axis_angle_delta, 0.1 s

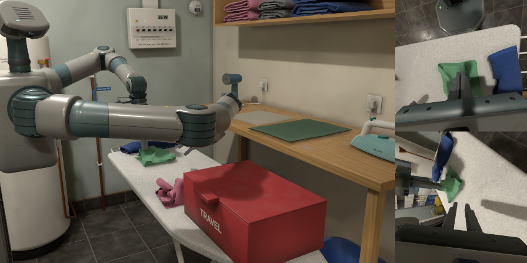R 575 -96 964, -41 58 -70, 41 -57 -71, 24. L 480 91 934, 2 -20 -98, 0 98 -20, 2. Base. Camera 38 -1261 1369, 44 86 -25, 89 -46 -2

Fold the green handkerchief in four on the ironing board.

right position: 0.0 0.0 0.0
left position: -0.1 1.2 -2.3; rotation: -1.00 -0.06 0.00 2.1; gripper: 0.1
base: 0.0 0.0 0.0
